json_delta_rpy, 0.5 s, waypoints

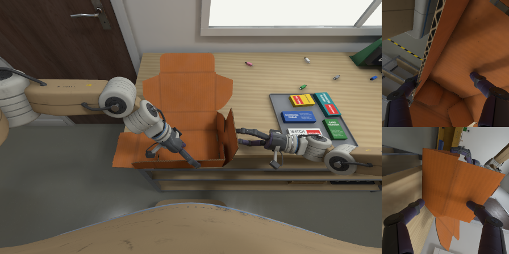R 356 -161 895, 24 96 -14, -17 18 97, 85, tips 0 -51 146, 0 51 147. L 306 1 858, -7 -51 -86, 82 46 -34, 94, tips 0 58 145, 0 -52 146. Base. Head 0 58. Camera 86 -3 1400, 52 0 -85, 0 -100 0

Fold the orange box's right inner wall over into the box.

{"right": {"position": {"x": 78.4, "y": 39.9, "z": -0.9}, "rotation": {"roll": -3.2, "pitch": -23.2, "yaw": 8.2}, "grip": 0.76, "thumb": {"thumb_x": 0.0, "thumb_y": -3.9, "thumb_z": 0.0}, "index": {"index_x": 0.0, "index_y": 7.0, "index_z": -0.6}}, "left": {"position": {"x": -8.4, "y": 3.1, "z": -13.3}, "rotation": {"roll": -0.3, "pitch": 4.1, "yaw": 1.0}, "grip": 0.62, "thumb": {"thumb_x": 0.0, "thumb_y": -2.5, "thumb_z": 0.4}, "index": {"index_x": 0.0, "index_y": 2.1, "index_z": 0.1}}, "base": {"forward": 0.1, "left": 0.3, "turn_left": 0.0}, "head": {"pan": 0.3, "tilt": -0.1}}
